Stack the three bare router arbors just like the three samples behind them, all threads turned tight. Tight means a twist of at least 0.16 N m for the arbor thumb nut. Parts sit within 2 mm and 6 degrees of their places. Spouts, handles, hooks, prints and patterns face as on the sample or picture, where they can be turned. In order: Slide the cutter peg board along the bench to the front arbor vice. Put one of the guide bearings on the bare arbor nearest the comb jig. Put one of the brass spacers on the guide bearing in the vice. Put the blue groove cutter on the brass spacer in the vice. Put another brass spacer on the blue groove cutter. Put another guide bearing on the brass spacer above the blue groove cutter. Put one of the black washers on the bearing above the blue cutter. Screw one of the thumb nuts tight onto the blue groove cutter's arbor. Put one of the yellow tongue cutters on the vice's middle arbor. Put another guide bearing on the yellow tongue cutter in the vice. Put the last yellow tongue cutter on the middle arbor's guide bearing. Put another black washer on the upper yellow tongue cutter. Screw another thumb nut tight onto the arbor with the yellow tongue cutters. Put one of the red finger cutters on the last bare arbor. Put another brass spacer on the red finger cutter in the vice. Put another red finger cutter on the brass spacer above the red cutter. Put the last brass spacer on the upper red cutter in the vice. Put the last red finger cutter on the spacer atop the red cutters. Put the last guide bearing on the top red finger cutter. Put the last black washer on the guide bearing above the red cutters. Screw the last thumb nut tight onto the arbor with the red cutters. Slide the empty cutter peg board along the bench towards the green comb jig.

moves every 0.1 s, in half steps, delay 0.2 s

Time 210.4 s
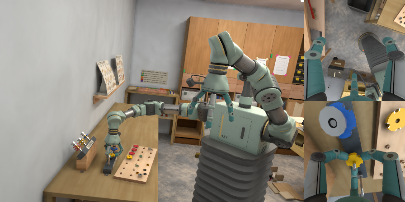C512 R460659583500600500569500428032t500476631i521512631m479512631e512588630 L558545445500600500431500572142t500582647i571459647m429459647e615519472

hold
hold
hold
Rt500510495i485492491m514492491
Rt500503499i494497498m505497498
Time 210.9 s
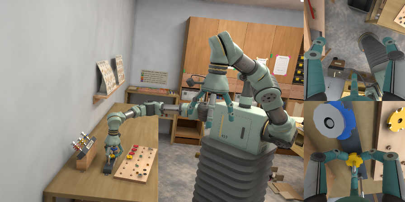C512 R460660583500600500569500428032t500476631i521512631m479512631e512589630 L558545445500600500431500572142t500582647i571459647m429459647e615519472

R503496500t500499500i500500501m500500501
Rt500498500i502501500m499501500
Rt500497499i502501499m498501499
Ri502501499m498501499
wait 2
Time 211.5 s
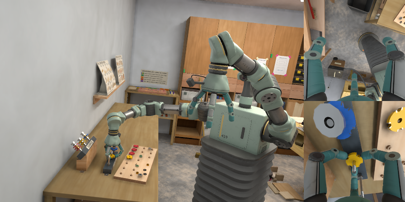C512 R460660583500600500569500428039t500472631i524513632m476513631e512589630 L558545445500600500431500572142t500582647i571459647m429459647e615519472

R504494501i501501500m499501500
R504476501t500499501m499501501
R504452501i501501501
R506424500500496500500t500499501
R508406499500492500500
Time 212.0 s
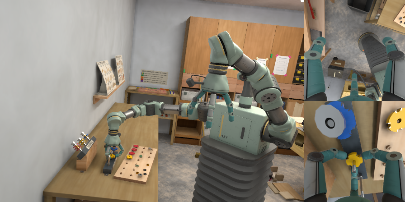C512 R460658583500600500569500428042t500471632i525514632m475514632e512588631 L558545445500600500431500572142t500582647i571459647m429459647e615519472

R525410496500486500500
R548424491500478500500
R580450485500470500500
R606470479500464500500
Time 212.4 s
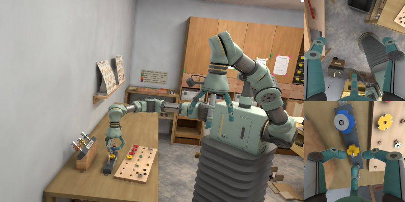C512 R462645582500600500573500432043t500471632i525514633m475515632e513583633 L558545445500600500431500572142t500582647i571459647m429459647e615519472

R626488475500458500500
R633498474500456500500
R633514474501456499500
R625532474501458499500
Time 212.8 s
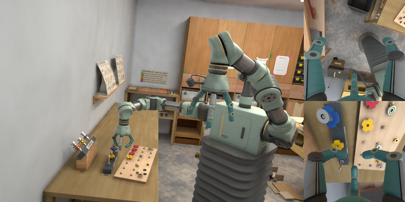C512 R479642579499600500586501449043t500471632i525515633m475515632e516581640 L558545445500600500431500572142t500582647i571459647m429459647e615519472

R605558481500458497500
R583578485499460499500
R553580491499468499500
R532570494499476499500
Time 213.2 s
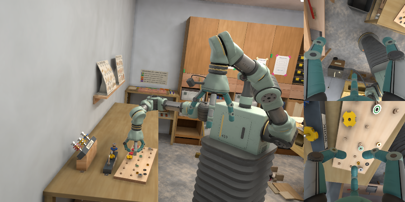C512 R496649575500600500595500469043t500471632i525515633m475515632e517583642 L558545445500600500431500572142t500582647i571459647m429459647e615519472

R515546498
hold
hold
hold
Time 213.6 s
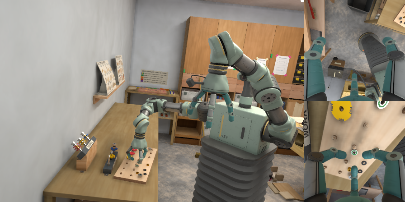C512 R500659574500600500598500479043t500471632i525515633m475515632e517586642 L558545445500600500431500572142t500582647i571459647m429459647e615519472

hold
R503504500t500505500i496498500m503498500
R503510500t500506500m504498500
R503522500i496498500m504498500
R503528500501500501500t500503500i496497500m504498500
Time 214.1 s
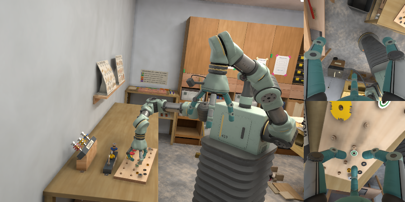C512 R500660574500600500598499480037t500474632i523513633m477513632e517586641 L558545445500600500431500572142t500582647i571459647m429459647e615519472

R503530500t500502500m503498500e494506489
R503526500t500498500i499500500m501499500
R503518500t500500499i498499499m502498499
R503512500t500502500i499500500m501499500
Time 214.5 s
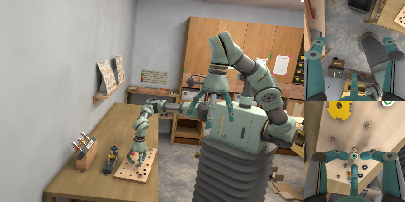C512 R500665574500600500598500480030t500477632i519511633m480511632e517587640 L558545445500600500431500572142t500582647i571459647m429459647e615519472

R503508500t500501500i497498499m502499499
R503508500t500501500m502499499
Ri499499500m501500500
Rt500501500i499499500m502499500
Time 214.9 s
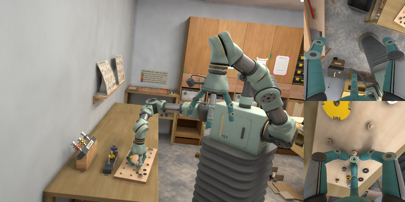C512 R500667574500600500598500480027t500478632i518510632m482510632e517588640 L558545445500600500431500572142t500582647i571459647m429459647e615519472

Rt500501501i502501501m499501501
hold
Rt500501501m498501501
hold
Rt500504501i498499501m502498501
Rt500505501i497498501m503498501
Ri496498500m504498500
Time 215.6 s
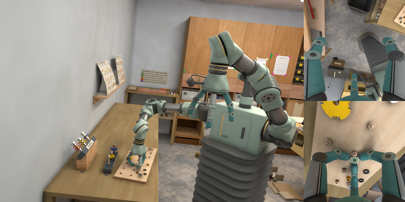C512 R499667574500600500598500480026t500479632i518510632m482511632e517588640 L558545445500600500431500572142t500582647i571459647m429459647e615519472

Rt500504500i496498500m504498500
Rt500504500i496498500m504498500
Rt500500499i498499499m502499499
Rt500503497i493496495m506496495
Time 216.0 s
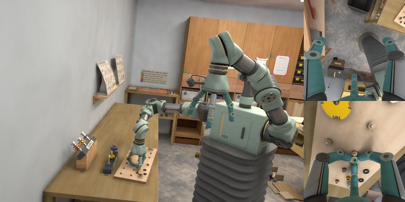C512 R500667574500600500598500480017t500485633i515508633m486508633e517588640 L558545445500600500431500572142t500582647i571459647m429459647e615519472

Rt500507494i488493491m511494491
Rt500509494i487493491m512493491
Rt500508495i488493492m512494492
R504496501
R504488501
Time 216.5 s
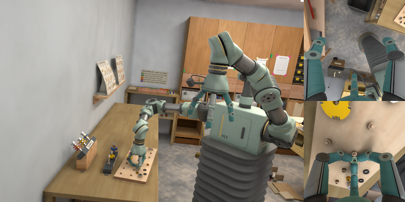C512 R500667574500600500598500480015t500485631i514508631m486507631e517588640 L558545445500600500431500572142t500582647i571459647m429459647e615519472

R503476500
R501450501500506500500
R500426500500514500500
R495406503500528500500
R485396502499538501500
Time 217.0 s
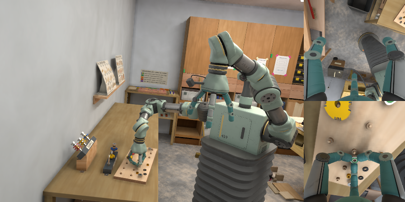C512 R499660574500600500597500476015t500485631i514508632m486507631e517586641 L558545445500600500431500572142t500582647i571459647m429459647e615519472

R466400508500544500500
R448410510500548500500
R427432516500548500500
R412452518500550500500
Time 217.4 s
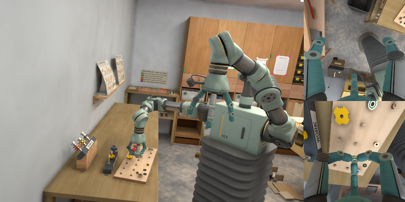C512 R495647575500600500590500457015t500485631i514508632m486507631e517582642 L558545445500600500431500572142t500582647i571459647m429459647e615519472

R401472522500548500500
R398484522500548500500
R395492522500548500500
R397496523501550501500
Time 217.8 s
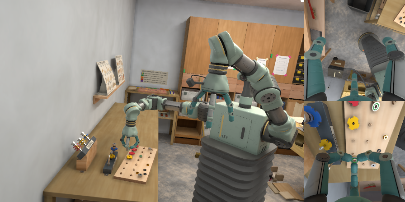C512 R480641578500600500576499435015t500485631i514508632m486507631e516581640 L558545445500600500431500572142t500582647i571459647m429459647e615519472

R401504522501546501500
R413512519500542503500
R440524514500534503500
R466530508500526503500
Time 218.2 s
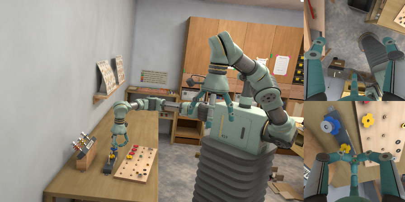C512 R464642582501600500557500418015t500485631i514508632m486507631e513582634 L558545445500600500431500572142t500582647i571459647m429459647e615519472

R486524504
hold
hold
hold
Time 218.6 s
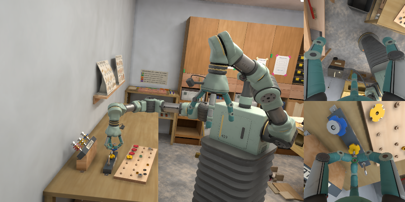C512 R460646583500600500548500412015t500485631i514508632m486507631e512584631 L558545445500600500431500572142t500582647i571459647m429459647e615519472

hold
R504498501
R504502501
R504506501
R503510500
R503510500
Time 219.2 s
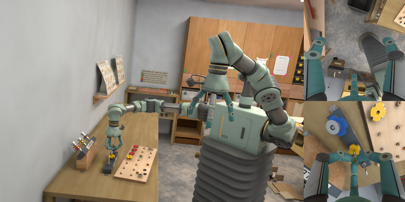C512 R460647583500600500547500412015t500485631i514508632m486507631e512585631 L558545445500600500431500572142t500582647i571459647m429459647e615519472

R503512500
R503512500
R504512501
R503512500
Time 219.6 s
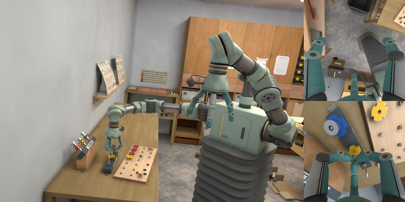C512 R460649583500600500547500412015t500485631i514508632m486507631e512586631 L558545445500600500431500572142t500582647i571459647m429459647e615519472

R503512500500500500500
R503512500
R504512501
R504512501
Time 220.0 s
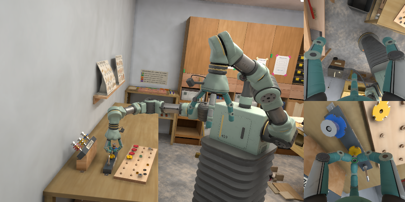C512 R459651583500600500548500412015t500485631i514508632m486507631e512586631 L558545445500600500431500572142t500582647i571459647m429459647e615519472

R504512501
R503512500
R503512500
R503512500
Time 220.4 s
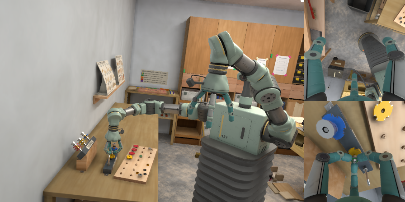C512 R460654583500600500548500412015t500485631i514508632m486507631e512587631 L558545445500600500431500572142t500582647i571459647m429459647e615519472

R503512500
R503512500
hold
hold
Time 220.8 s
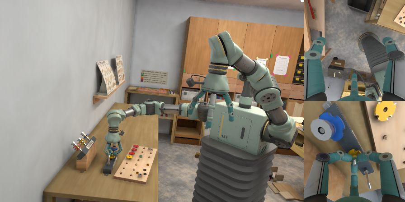C512 R459656583500600500547500412015t500485631i514508632m486507631e512588630 L558545445500600500431500572142t500582647i571459647m429459647e615519472

hold
hold
Rt500506497i491494494m510496494
Rt500502499i497498498m503499498
Rt500499500i501500500m499500500
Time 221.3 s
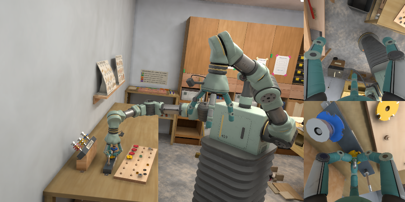C512 R459657583500600500547500412015t500485632i514508632m486507631e512589630 L558545445500600500431500572142t500582647i571459647m429459647e615519472

Rt500498500i502501500m498501500
Rt500496500i503502500m497502500
Rt500495500i503502500m496502500
Rt500487500i511507500m490506500
Rt500488502i510506501m490506501
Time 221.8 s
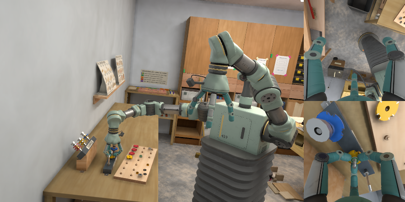C512 R459657583500600500547500412021t500482632i516509632m484509632e512589630 L558545445500600500431500572142t500582647i571459647m429459647e615519472

Ri509506501
Rt500496501i505503501m495503501
R503494500i502501500m498502500
R504476501t500500499m499501500
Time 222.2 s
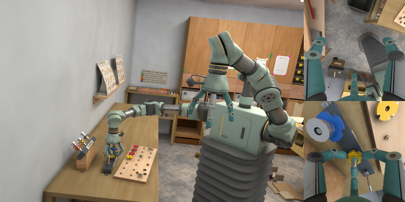C512 R459657583500600500547500412045t500469633i526515632m474514632e512589630 L558545445500600500431500572142t500582647i571459647m429459647e615519472

R504454501
R509430502500498500500
R514416505500496500500
R535424518500492500500
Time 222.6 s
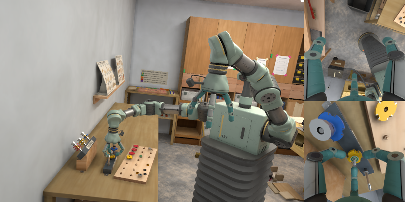C512 R460654583500600500548500412046t500469633i527515632m473515632e512587631 L558545445500600500431500572142t500582647i571459647m429459647e615519472

R560440529500488500500
R586464544500486500500
R604482552500484500500
R607502555500484500500
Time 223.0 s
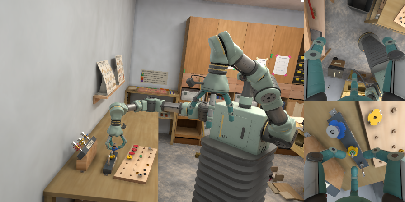C512 R465643586500600500551500414046t500469633i527515632m473515632e515582639 L558545445500600500431500572142t500582647i571459647m429459647e615519472

R598522549500484500500
R580552539500484497500
R560576529500484497500
R538582518500486497500
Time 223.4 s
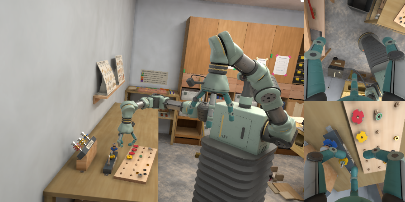C512 R482645594499600500559501420046t500469633i527515632m473515632e524580651 L558545445500600500431500572142t500582647i571459647m429459647e615519472

R523572510
R512546505500494500500
hold
hold
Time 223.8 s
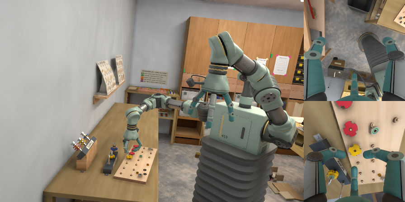C512 R486657596500600500564500423046t500469633i527515632m473515632e525581653 L558545445500600500431500572142t500582647i571459647m429459647e615519472

hold
hold
hold
R503510500
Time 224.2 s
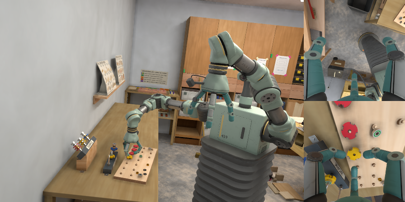C512 R486658597500600500565500424046t500469633i527515632m473515632e525581653 L558545445500600500431500572142t500582647i571459647m429459647e615519472

R503522500
R503532500
R503532500
R503526500
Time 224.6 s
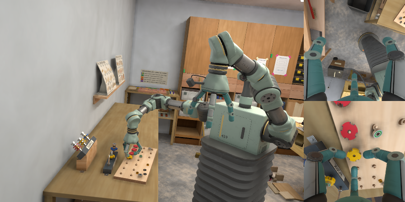C512 R486662597500600500565500424046t500469633i527515632m473515632e525581652 L558545445500600500431500572142t500582647i571459647m429459647e615519472

R503520500
hold
hold
hold
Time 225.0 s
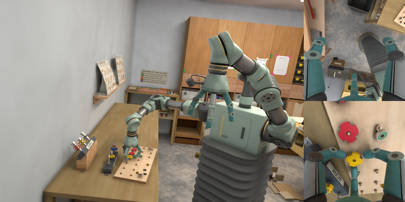C512 R486665597500600500565500424046t500469633i527515632m473515632e524583652 L558545445500600500431500572142t500582647i571459647m429459647e615519472

hold
Rt500503500i497498500m504498500
Ri496498500
Rt500503500m504498500
Rt500506500i496498500m504498500
Ri496498500m504498500
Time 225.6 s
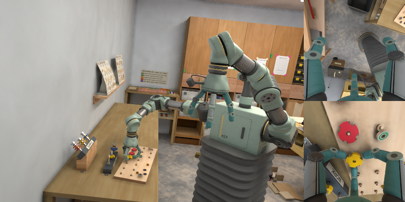C512 R486666597500600500565500424040t500472633i525514632m476514632e524583652 L558545445500600500431500572142t500582647i571459647m429459647e615519472

Ri496498500m500499500
Rt500501499i496498498m504497498
Rt500507495i489493493m512492492
Rt500513492i482489487m520489486
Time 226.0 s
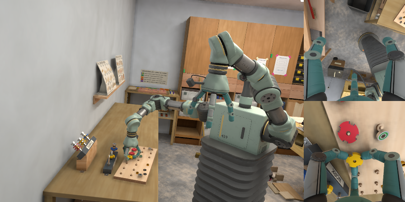C512 R486665597500600500565500424035t500475633i522513633m477513633e524583652 L558545445500600500431500572142t500582647i571459647m429459647e615519472

Rt500514491i481489486m520489485
Ri482490487m519489487
R503486500i482490488
R503474500m518489488
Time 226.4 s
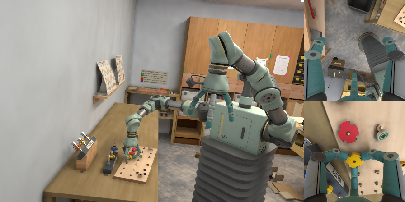C512 R486666596500600500565500424032t500476632i521512631m480512631e524583652 L558545445500600500431500572142t500582647i571459647m429459647e615519472

R503448500499494501500
R501422499500486500500
R494398495500474500500
R481386488500464500500
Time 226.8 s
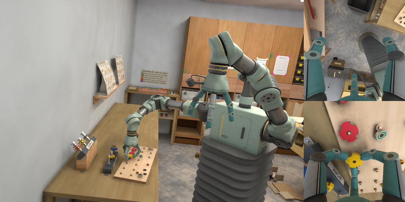C512 R486662596500600500566500425032t500476631i521512631m479512631e525581653 L558545445500600500431500572142t500582647i571459647m429459647e615519472

R463398478500460500500
R443418468500458500500e463502454
R421448457500456500500e449506431
R405470448500454500500
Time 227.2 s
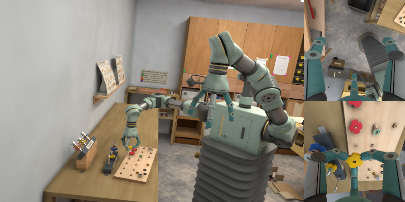C512 R481644594500600500580500440032t500476631i521512631m479512631e523580651 L558545445500600500431500572142t500582647i571459647m429459647e615519472

R399490445500454500500
R405502448501456501500
R428514460500466503500
R456520474500476503500
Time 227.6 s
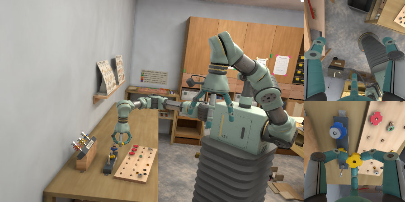C512 R468642587501600500591499458032t500476631i521512631m479512631e515581637 L558545445500600500431500572142t500582647i571459647m429459647e615519472

R480518490
R494510498
hold
hold
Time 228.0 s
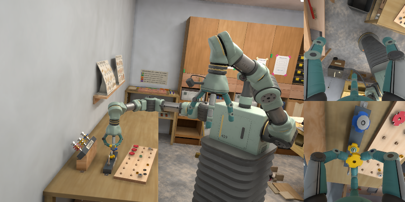C512 R460645583500600500595500470032t500476631i521512631m479512631e512583632 L558545445500600500431500572142t500582647i571459647m429459647e615519472

hold
R504498498500498500500
R504502498
R504506498
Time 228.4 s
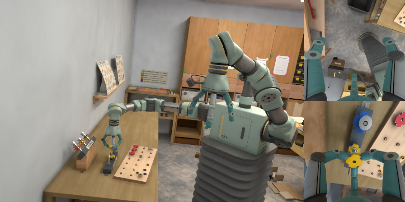C512 R460645583500600500596500471032t500476631i521512631m479512631e512583631 L558545445500600500431500572142t500582647i571459647m429459647e615519472

R503508500
R503510500
R504510501
R504510501
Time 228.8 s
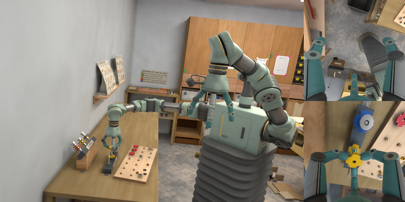C512 R460647583500600500596500471032t500476631i521512631m479512631e512583631 L558545445500600500431500572142t500582647i571459647m429459647e615519472

R503510500
R503510500
R504510498m518490489
R506510500
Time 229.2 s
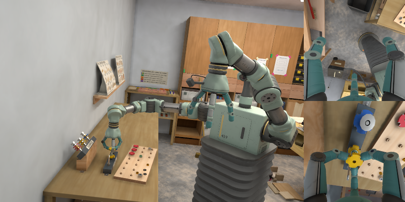C512 R460649583500600500596500471032t500476631i521512631m479512631e512584631 L558545445500600500431500572142t500582647i571459647m429459647e615519472

R504510501
R503512500
R503512500
R503512500
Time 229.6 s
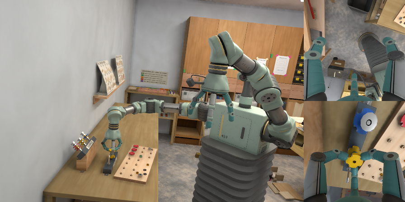C512 R460651583500600500596500471032t500476631i521512631m479512631e512585631 L558545445500600500431500572142t500582647i571459647m429459647e615519472

R503510500
R503510500
R503510500
R503510500
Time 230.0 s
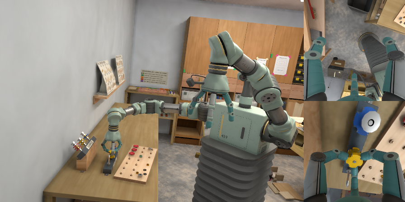C512 R460654583500600500596500471032t500476631i521512631m479512631e512586631 L558545445500600500431500572142t500582647i571459647m429459647e615519472

R504512501
R504514501
R503512500
hold
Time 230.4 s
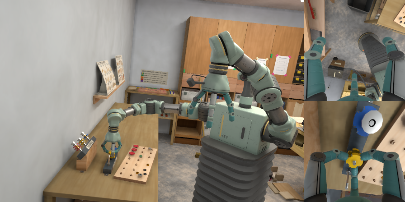C512 R460656583500600500596500471032t500476631i521512631m479512631e512587630 L558545445500600500431500572142t500582647i571459647m429459647e615519472

hold
hold
Rt500507497i490494495m510494495
Rt500501500i499500500m501500500
